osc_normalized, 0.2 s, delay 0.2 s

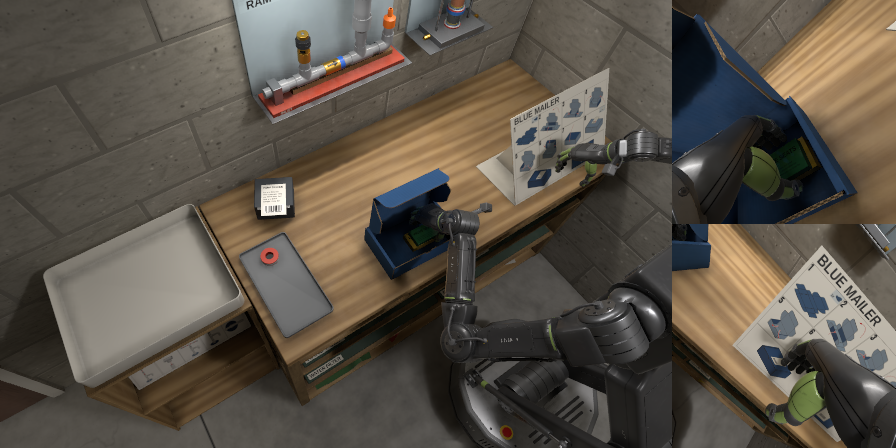R 410 -239 920, -5 -1 -100, 98 17 -6, 62, tips 15 8 124, 21 85 125, 4 85 125, -13 86 122, -27 88 109. L 524 193 829, 0 0 -100, -100 6 0, 63, tips 15 -7 125, 21 -86 125, 4 -86 125, -12 -86 122, -27 -87 109. Base. Camera 106 800 1990, 43 -28 -86, -54 -84 0

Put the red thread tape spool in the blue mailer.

[0.000, 0.000, 0.000, 0.000, 0.000, 0.000, -0.30, 0.000, 0.000, 0.000, 0.000, 0.000, 0.000, 0.000, 0.000, 0.000, 0.000, 0.000, 0.000, 0.000, 0.000, 0.000, -0.004, -0.001, 0.081, 0.000, 0.000, 0.000, -0.31, 0.000, 0.000, 0.000, 0.000, 0.000, 0.000, 0.000, 0.000, 0.000, 0.000, 0.000, 0.000, 0.000, 0.000, 0.000, 0.000, 0.000, 0.000]
